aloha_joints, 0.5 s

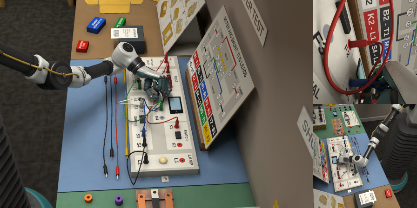R joints 27 30 40 -40 -80 55, 346 -666 47, -62 -37 -69, 30 -93 22, 0, tips 12 38 105, 18 58 109, 7 45 63, -10 43 56, -22 42 51. Torso joints 462. Base. Camera -770 -922 1131, 70 17 -69, 27 -96 3
[0.477, 0.517, 0.692, -0.692, -1.395, 0.964, 0.00, 0.012, 0.038, 0.105, 0.018, 0.058, 0.109, 0.007, 0.045, 0.063, -0.010, 0.043, 0.056, -0.022, 0.042, 0.051, 0.462, 0.000, 0.000, 0.000]

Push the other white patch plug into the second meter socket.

[0.507, 0.509, 0.726, -0.700, -1.443, 0.919, 0.11, 0.019, 0.029, 0.107, 0.018, 0.065, 0.108, 0.007, 0.043, 0.073, -0.010, 0.041, 0.066, -0.021, 0.039, 0.059, 0.462, 0.000, 0.000, 0.000]
